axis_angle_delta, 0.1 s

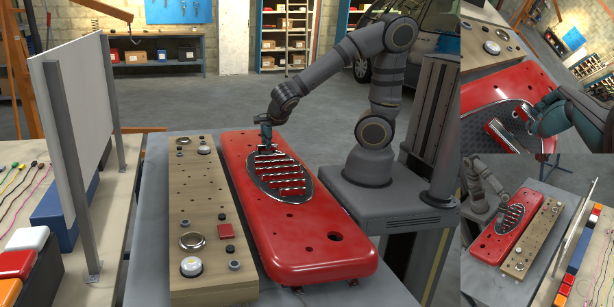R 345 -126 956, -1 -2 -100, 3 -100 2, 9, tips 13 27 104, 17 49 105, 3 49 106. Base. Camera 623 846 1374, -15 -90 -41, -99 16 0

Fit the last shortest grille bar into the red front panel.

position: 0.0 -0.3 -0.7; rotation: 0.66 0.39 0.64 0.5; gripper: 0.0; thumb: 0.2 1.3 -0.4; index: 0.0 -0.9 -0.3; middle: 0.0 -0.5 -0.2
base: 0.0 0.0 0.0
